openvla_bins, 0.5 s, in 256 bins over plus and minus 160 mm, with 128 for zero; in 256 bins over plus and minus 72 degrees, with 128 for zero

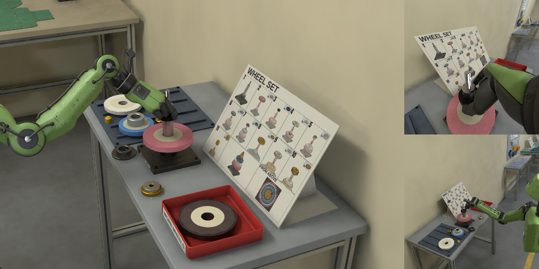R -103 -62 1654, 38 51 77, 73 34 -59, 33, tips 15 14 124, 15 79 125, 6 45 63, -10 43 55. Base. Camera 930, 2 -86 -50

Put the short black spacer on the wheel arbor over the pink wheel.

127 162 148 128 126 127 48 128 128 128 128 128 128 128 128 128 128 128 128 128 128 128
